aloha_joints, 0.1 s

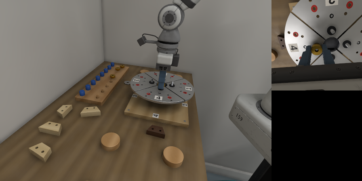R joints 25 19 128 0 34 -6, 421 -167 119, 0 0 -100, -33 -95 0, 27. Torso joints 554. Base. Camera 575 338 388, -10 -86 -51, -99 9 6
[0.435, 0.324, 2.236, 0.004, 0.585, -0.106, 0.24, 0.554, 0.000, 0.000, 0.000]

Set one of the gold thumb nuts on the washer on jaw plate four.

[0.437, 0.324, 2.237, 0.006, 0.585, -0.005, 0.00, 0.554, 0.000, 0.000, 0.000]
